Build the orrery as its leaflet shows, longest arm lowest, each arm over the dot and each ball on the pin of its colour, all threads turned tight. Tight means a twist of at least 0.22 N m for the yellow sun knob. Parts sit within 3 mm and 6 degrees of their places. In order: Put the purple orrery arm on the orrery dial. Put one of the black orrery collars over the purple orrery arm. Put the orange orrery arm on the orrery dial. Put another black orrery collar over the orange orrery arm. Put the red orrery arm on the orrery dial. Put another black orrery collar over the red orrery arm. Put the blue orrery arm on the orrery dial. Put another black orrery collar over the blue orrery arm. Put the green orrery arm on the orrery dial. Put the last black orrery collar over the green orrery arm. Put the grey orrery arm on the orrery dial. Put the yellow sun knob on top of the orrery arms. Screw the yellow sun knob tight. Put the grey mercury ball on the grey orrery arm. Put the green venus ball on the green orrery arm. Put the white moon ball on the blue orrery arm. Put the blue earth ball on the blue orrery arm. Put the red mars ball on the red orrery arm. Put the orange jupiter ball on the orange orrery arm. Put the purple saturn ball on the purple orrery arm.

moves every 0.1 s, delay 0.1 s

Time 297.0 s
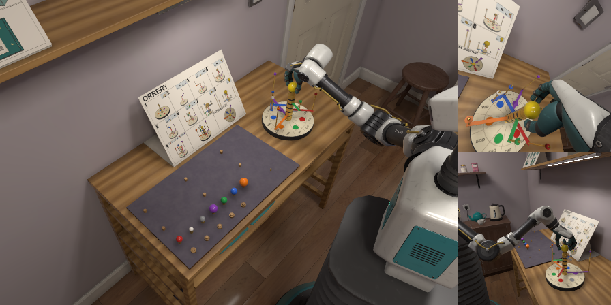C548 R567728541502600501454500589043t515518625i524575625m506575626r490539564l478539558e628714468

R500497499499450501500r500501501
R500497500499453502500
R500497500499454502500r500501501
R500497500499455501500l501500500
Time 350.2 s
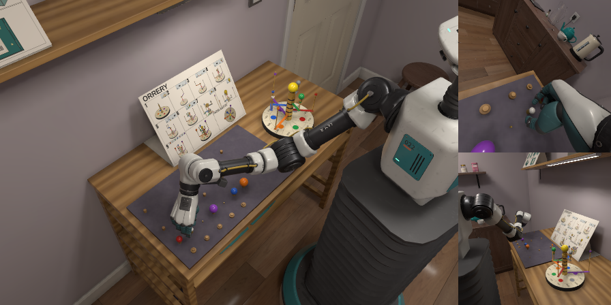C548 R472768405500600500477500403016t516525624i515569626m506543574r490540566l479539559e552726449

hold
Rt500505500i500495500
Rt499504500i500494500
Rt499504500i500494500
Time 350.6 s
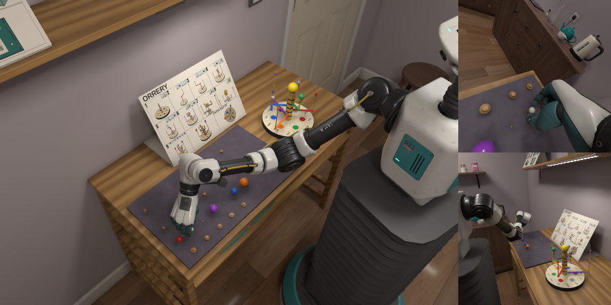C548 R472768405500600500477500403009t516530624i516564626m506543574r490540566l479539559e552726449

Rt499504500i500494500
Rt500505500i501494500
Rt501503499i501496499
Rt501508497i501491496m500500498r500500498l500501499
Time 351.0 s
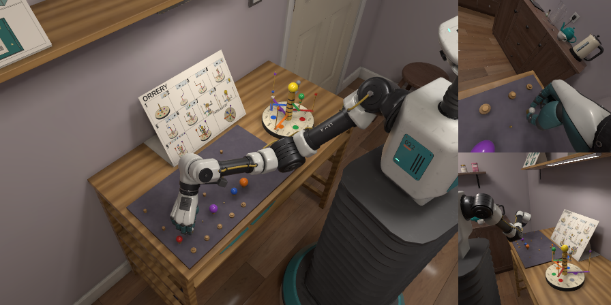C548 R472768405500600500477500403004t515532625i516559627m506543574r490540566l479539559e552726449

Rt501514495i502486494m500500497r500500497l501500497
Rt501515495m500500497
Ri502487495m500500497r500500497l501501497
Rm500500497r500500497l501501497
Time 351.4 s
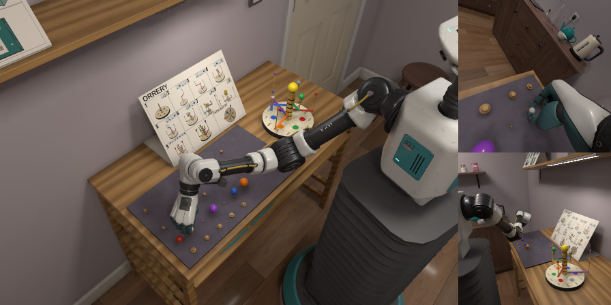C548 R472768405500600500477500403003t515533624i516558625m506544571r490540563l479539557e552726449

Rm500500497
Rm500500497r500500497l500500498
hold
R501494500m500500497r500501497l500500498
R501487500
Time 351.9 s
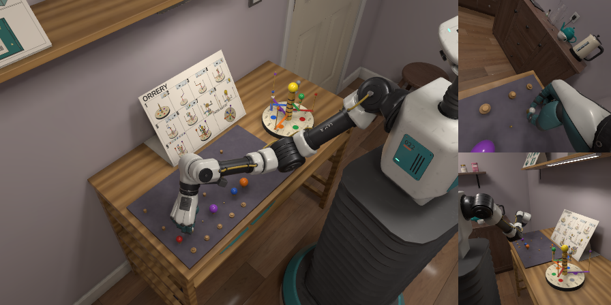C548 R472768405500600500477500403003t515533624i516558625m506544567r490540559l479540553e552726449

R501477501
R502468504500501500500t502514495m500500497r499501499l500501499
R501462512500502500500
R501458522500504500500
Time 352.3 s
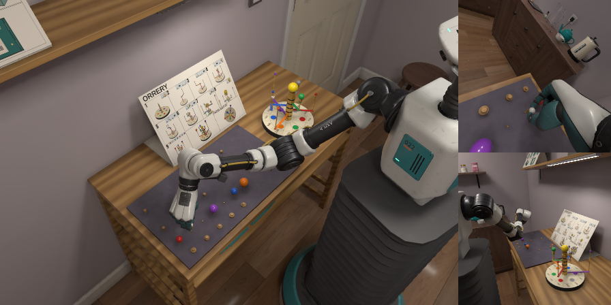C548 R472760406500600500476500403003t515533624i516558625m506544565r490541557l479540552e551725451

R501457529500505499500t502514496m500501499r500501499l500501499
R501458532500506499500
R500458533500506500500
R500459532500506500500
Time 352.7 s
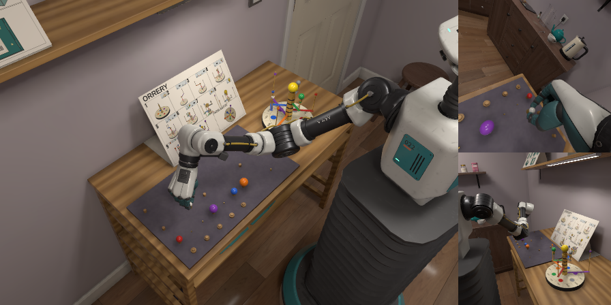C548 R472744416500600500470500405003t515533624i516558625m506545563r490542556l478542551e549721462

R501461529500505500500
R501466525500505499500
R501474519
R501480514500502500500
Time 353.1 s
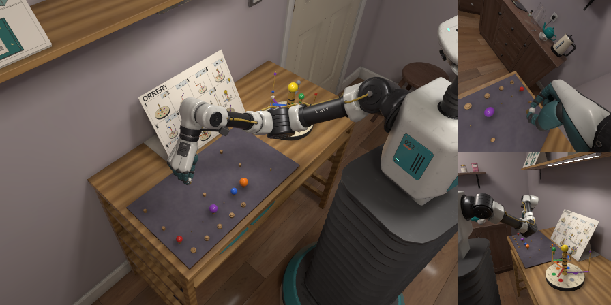C548 R472729428500600500462500407003t515533624i516558625m506545563r490542556l478542551e547714476

R501487508500502500500
hold
hold
hold
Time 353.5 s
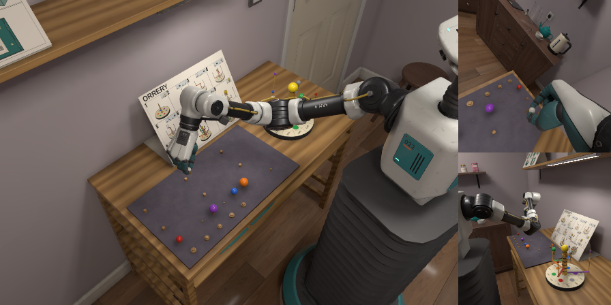C548 R471724432500600500460500408003t515533624i516558625m506545563r490542556l478542551e546710480

hold
B496500493
B489500480
B482501465
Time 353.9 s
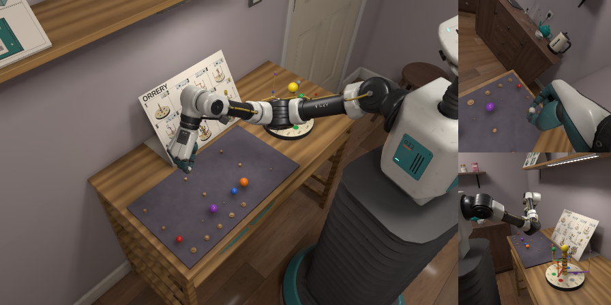C548 R472724435501600500458500409003t515533624i516558625m506545563r490542556l478542551e547710481

B476502452
B470502443
B466502436
B463503429
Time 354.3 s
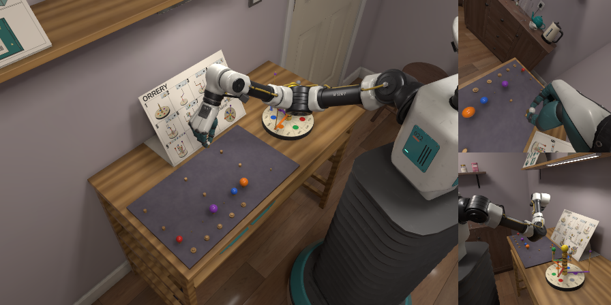C548 R488724466500600500445500416003t515533624i516558625m506545563r490542556l478542551e566710498

B463504428
B463503429
B465503433
B469503440
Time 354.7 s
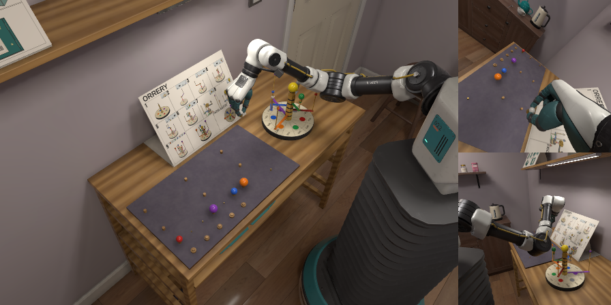C548 R518724503500600500428500430003t515533624i516558625m506545563r490542556l478542551e600710517

B475502450
R499499498 B481501463
B488500477
B495500490
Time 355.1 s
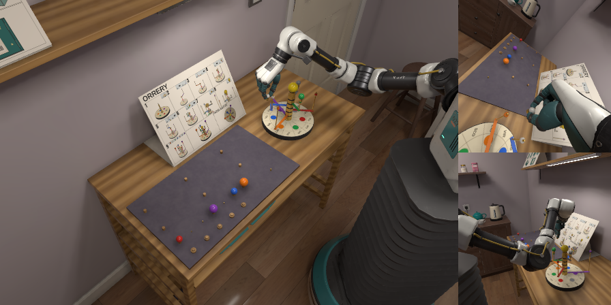C548 R541723523500600500419500441003t515533624i516558625m506545563r490542556l478542551e627710527

hold
hold
hold
R502498499501500500500
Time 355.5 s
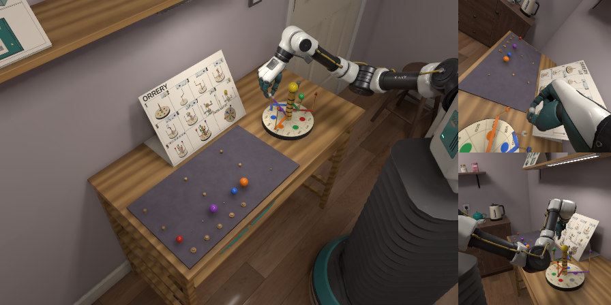C548 R541724525500600500419500442003t515533624i516558625m506545563r490542556l478542551e630710527

hold
hold
R501498499
hold
hold
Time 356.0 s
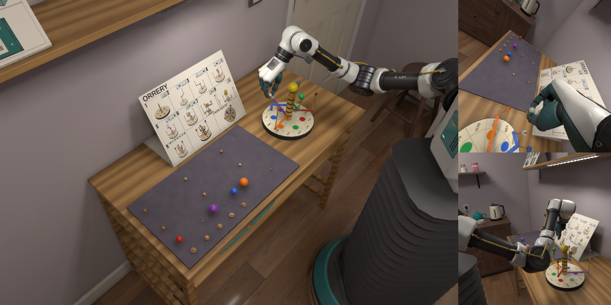C548 R542724525500600500419500442003t515533624i516558625m506545563r490542556l478542551e630710527

hold
R504498504500501500500
R507498510500502500500
R510498517500504500500
R512498519500504501500
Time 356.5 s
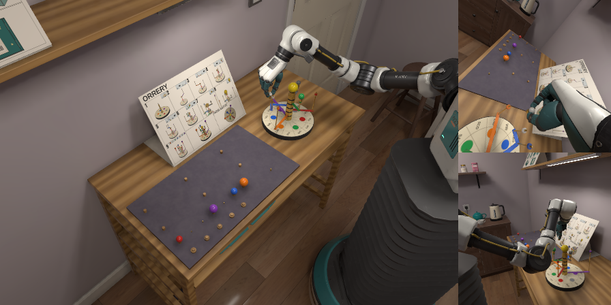C548 R543724527500600500418501443003t515533624i516558625m506545563r490542556l478542551e632709529

R511498517500504501500
R508498512
R504498505500502500500
hold
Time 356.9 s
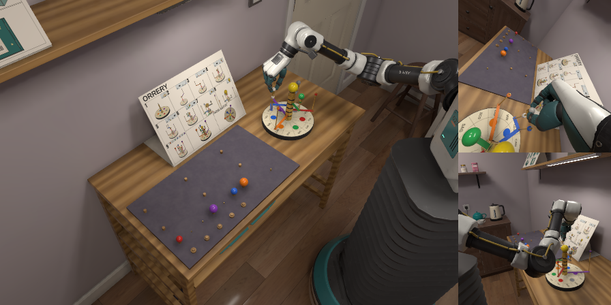C548 R547724534500600500415500447003t515533624i516558625m506545563r490542556l478542551e638705536

hold
hold
hold
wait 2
R501500500
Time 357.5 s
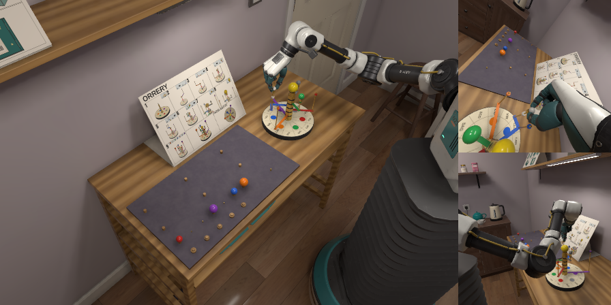C548 R547724534500600500415500448003t515533624i516558625m506545563r490542556l478542551e639705536

R501503500
R501505500
R501504499
R501503499
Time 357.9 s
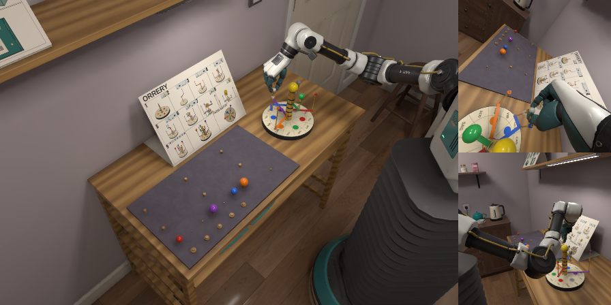C548 R547726535500600500415500448003t515533624i516558625m506545563r490542556l478542551e639705536

R501503499
R501502499
R501502499
R501503499
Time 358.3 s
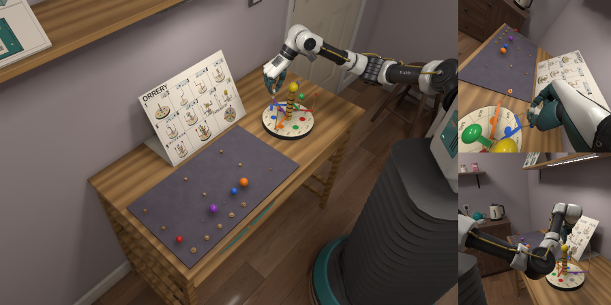C548 R547727535500600500415500448003t515533624i516558625m506545563r490542556l478542551e640706536

R501504498
R501503498
R501502499
hold
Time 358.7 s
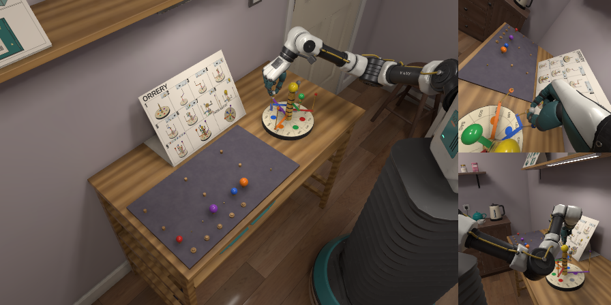C548 R547729534500600500415500448003t515533624i516558625m506545563r490542556l478542551e640707536

R501498499
hold
hold
hold
hold
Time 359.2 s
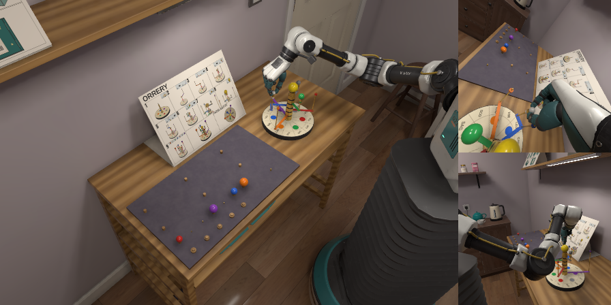C548 R547729535500600500415500448003t515533624i516558625m506545563r490542556l478542551e640707536

hold
Rt502512496i502489496r500501500
Rt501505499i501495499
Rt500499500i500501500r500499500
Rt500497500i500503500r500499500
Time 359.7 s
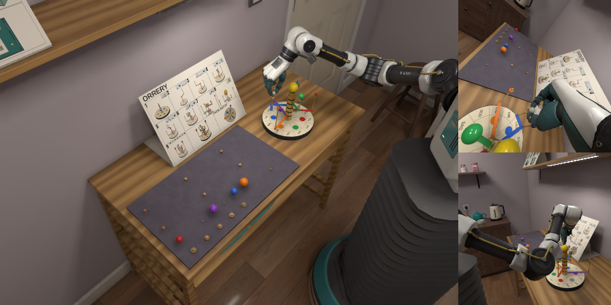C548 R547729534500600500415500448004t515533624i516559626m506545563r490543556l478542551e640707536

Rt500496500i499503500
hold
Rt500499500i499502500m500500502r500500501l500499501
Ri500502500r500498503
Ri500502500m500499507r500499506l500499504
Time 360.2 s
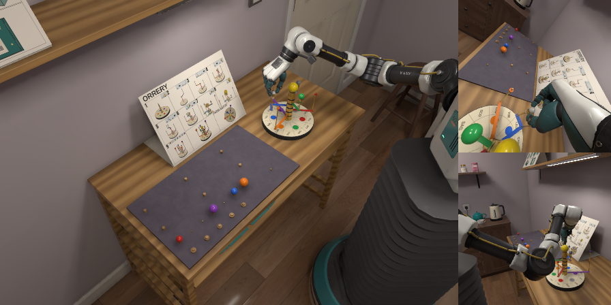C548 R547729535500600500415500448009t515529624i515562626m506545563r490542556l478541551e640707536

R501491499m500499504
R501481499m500499507r500500503l501499506
R500473497m500500505r500500502
R499471494t500497500i500503500m500500505r500500502l501499504
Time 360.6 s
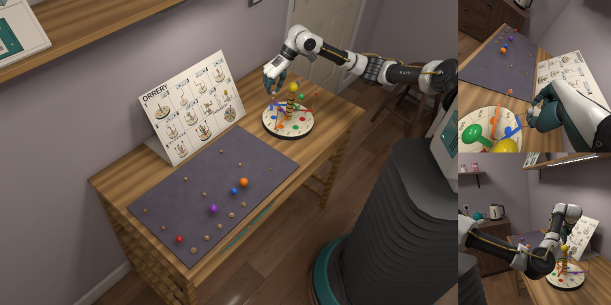C548 R547726535500600500415500448009t515530624i515564626m507544569r490541562l478540555e640706536

R495478487500502500500t500490500i500510500r500500502l500500502
R491491478500504500500r500500502
R487506467500505500500r500500502l500500501
R483515458500506500500
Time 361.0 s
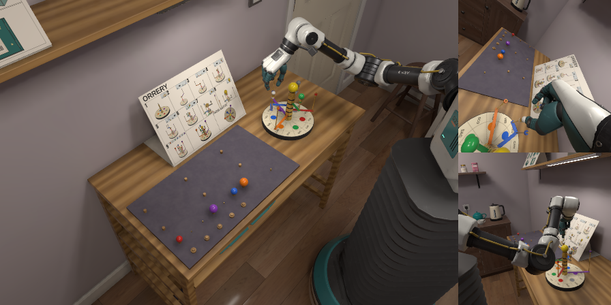C548 R545719530500600500413500450021t515522624i515572626m507544574r490540565l479539559e635706533

R480519452500508500500
R478520450500509500500
R478520448500509500500
R478521448500508500500
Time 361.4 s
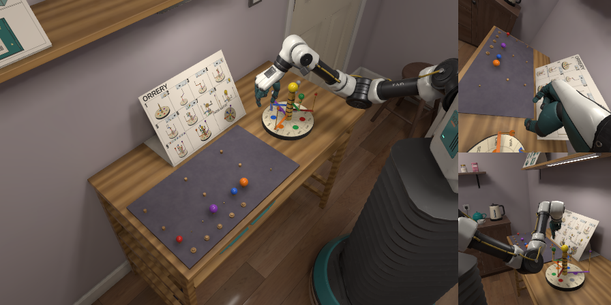C548 R537726512500600500409500459024t515520624i515574626m507544574r490541566l479539560e625719515

R479521448501508500500
R479521449501508500500
R479521449501509500500
R479521450501509501500
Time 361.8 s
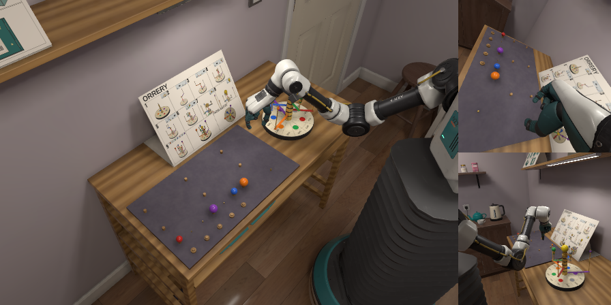C548 R527736491500600499405500470024t515520624i515574626m507544574r490541566l479539560e617727488

R478521449501508501500
R478521449500508501500
R478521450500509500500
R479521450501509500500
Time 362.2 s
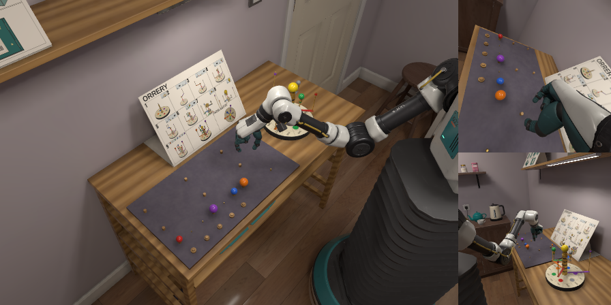C548 R518745470500600500402500482024t515520624i515574626m507544574r490541566l479539560e614727465

R480519453501508501500
R483517459500507501500
R487513469500505501500
R491508479500504501500
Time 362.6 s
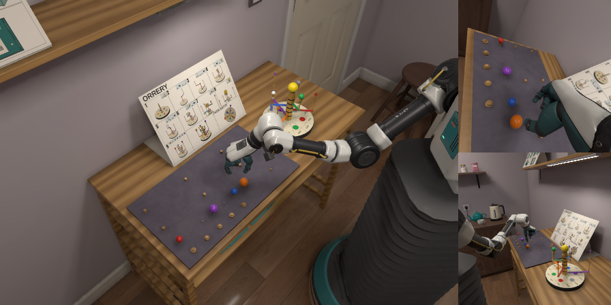C548 R510753452501600500400501493024t515520624i515574626m507544574r490541566l479539560e611722451

R496503488
hold
hold
R501499500
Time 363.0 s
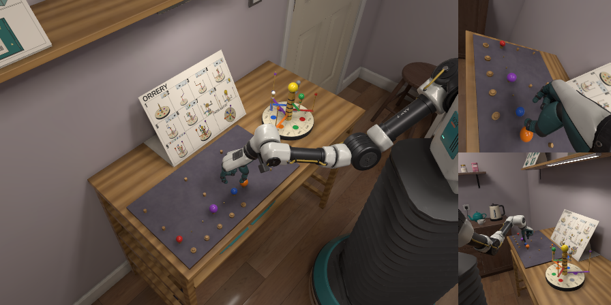C548 R507756446500600500400500497024t515520624i515574626m507544574r490541566l479539560e610720447

hold
R501501498
R501508495
R502515492
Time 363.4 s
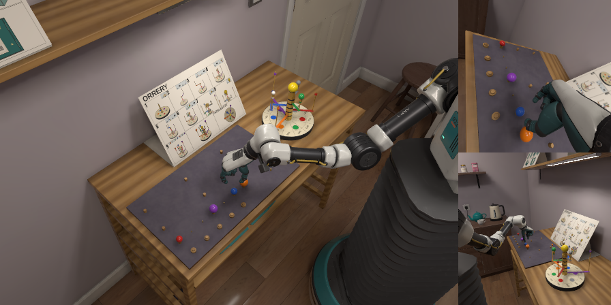C548 R507756446500600500400500497024t515520624i515574626m507544574r490541566l479539560e610720448

R502518492
R502516494
R501514497
R501511498
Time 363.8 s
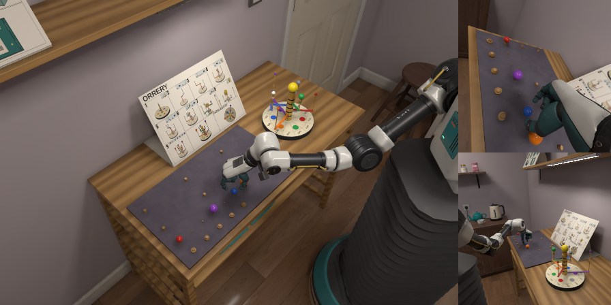C548 R508763443500600500400500497024t515520624i515574626m507544574r490541566l479539560e611720447

R501505499
hold
hold
Rt500505500i500494500
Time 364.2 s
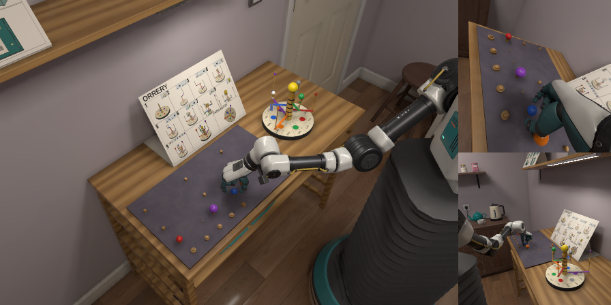C548 R508767443500600500400500497024t515520624i515574626m507544574r490541566l479539560e611721447

hold
Rt500505500i500494499
Rt500504500i500494499
Rt500503500i500495500
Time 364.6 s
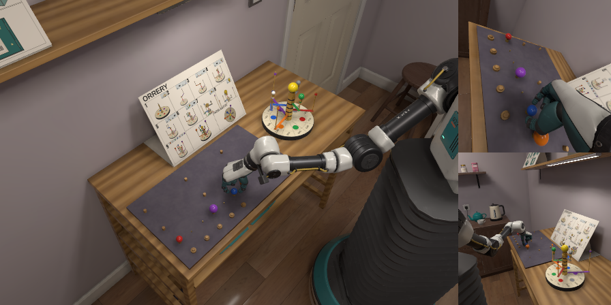C548 R508767443500600500400500497016t515525624i515568625m507544574r490541566l479539560e611721447

Rt500503500
Rt500504500i500496500
Rt500501500i499500500
Rt500504499i500495498l500500499
Rt501509498i502489497m500500497r500500497l500500497
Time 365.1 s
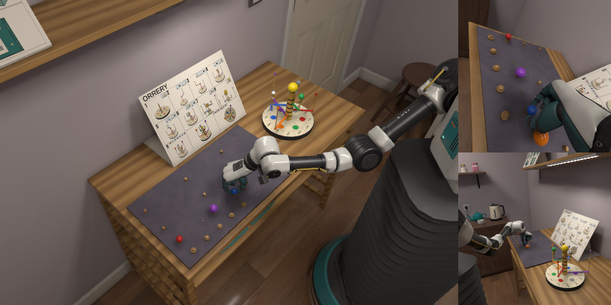C548 R508767443500600500400500497012t515527624i515565626m507544574r490541566l479539560e611721447

Rt501514496i502485495l501500497
Ri502487496m500500497r500500497
Rt501515496i502487496m500500497r500500497l501501498
Rt501514496m500500497l501500498
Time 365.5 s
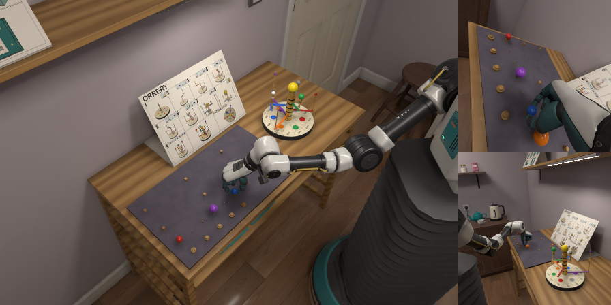C548 R508767443500600500400500497010t515528624i515563625m507544571r490540563l479539557e611721447

Rm500500497r500500497l500500498
Rm500500497r500500497l500500498
hold
Rm500500497r500501497l500501498
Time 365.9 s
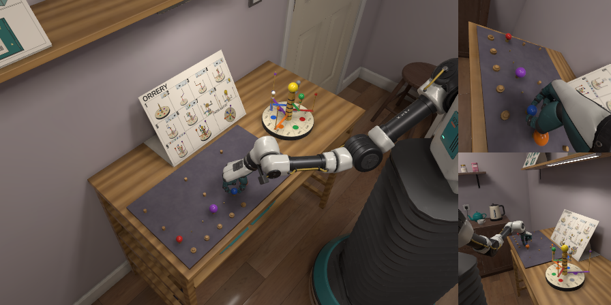C548 R508767443500600500400500497010t515528624i516563625m507544567r490540560l479540554e611721447

R501491500
R501482500m500500497l500501498
R502470503501499500500
R505462508m500501498r499501499l500501499
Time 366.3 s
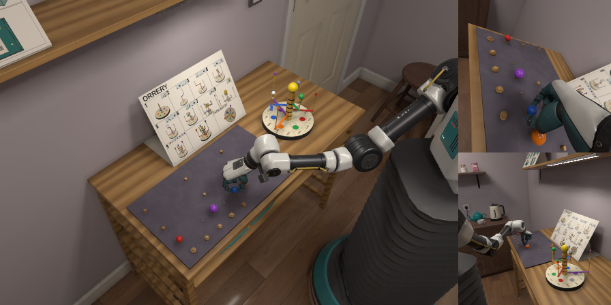C548 R508764443500600500400500497010t515528624i516563625m507544564r490541557l479541552e611721447

R509459520500497500500
R514463532500495500500
R518469542500493500500
R520474547500493499500
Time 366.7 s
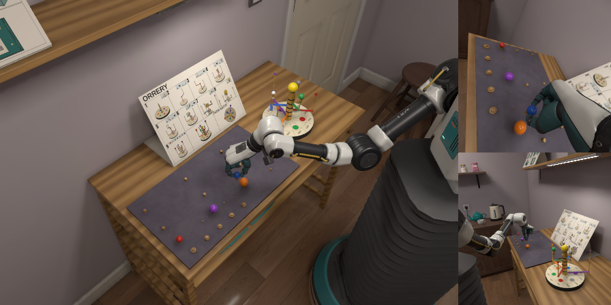C548 R511749451499600500400499493011t515528624i516563625m507545562r490542556l478542551e611722450

R521476549500493499500
R521477549500492499500
R521477549500492500500
R521477549500493500500
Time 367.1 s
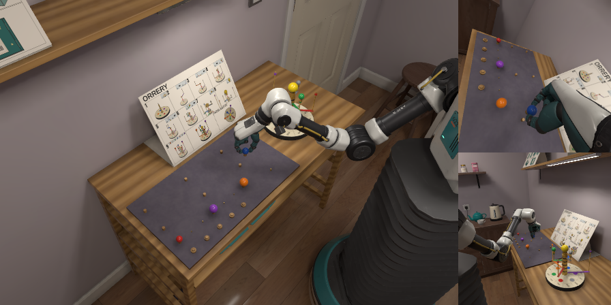C548 R518740471500600500402500482011t515528624i516563625m507545562r490542556l478542551e612726465

R521477549500493499500
R520476549500492499500
R520476548500492500500
R521477548500493500500
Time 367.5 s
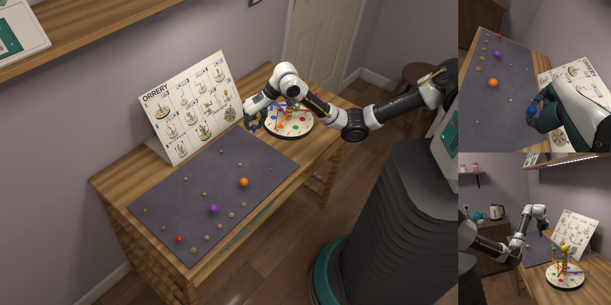C548 R526731491500600501404500472011t515528624i516563625m507545562r490542556l478542551e614725487

R521477549500493500500
R521477549499493500500
R521476549499492500500
R521476548500492500500
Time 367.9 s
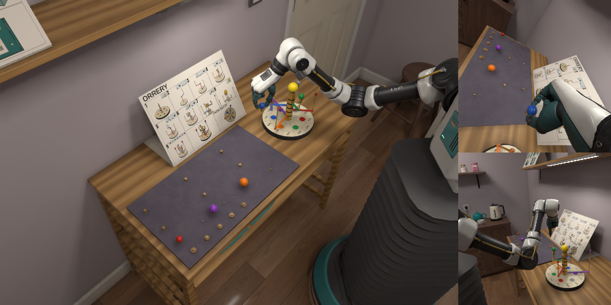C548 R534722511500600501407500462011t515528624i516563625m507545562r490542556l478542551e621718512

R520476548500493500500
R520478547500493500500
R518485542499494500500
R516495535499495500500
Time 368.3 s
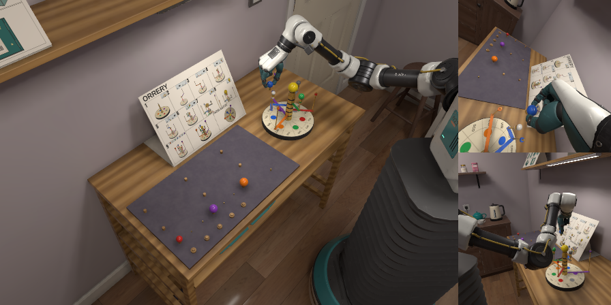C548 R542714531500600501412500453011t515528624i516563625m507545562r490542556l478542551e630705531

R512510525500496500500
R508522517
R505524508500499500500
R503519503
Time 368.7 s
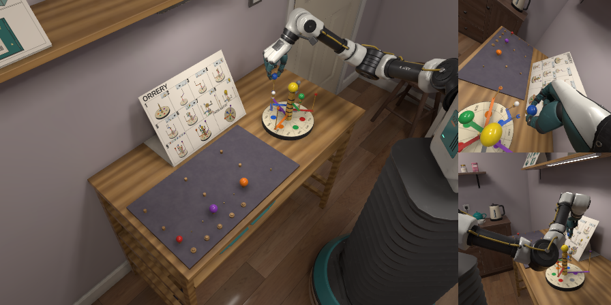C548 R547717543500600500415500448011t515528624i516563625m507545562r490542556l478542551e637700538

R501510499
hold
R501500498
hold
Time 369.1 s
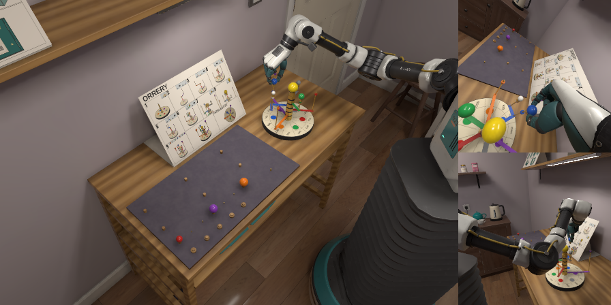C548 R547723544500600500415500447011t515528624i516563625m507545562r490542556l478542551e639701538

hold
hold
R501500497
R501502496
R501504496
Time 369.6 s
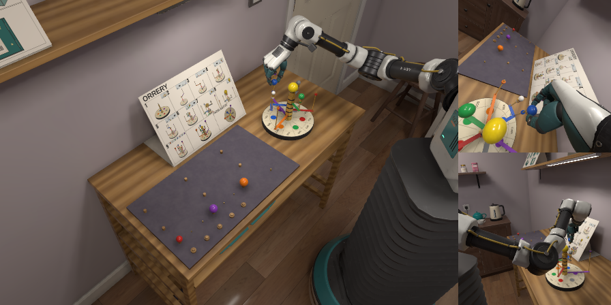C548 R548724544500600500415500447011t515528624i516563625m507545562r490542556l478542551e639701538

R501503497
R501503498
R501503499
R501502499
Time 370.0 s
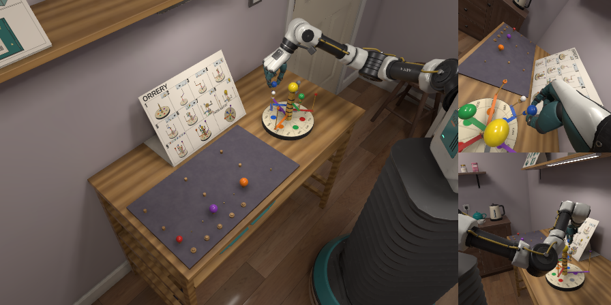C548 R547726543500600500415500447011t515528624i516563625m507545562r490542556l478542551e640702538

R501502499
R501503499
R501503499
R501502499
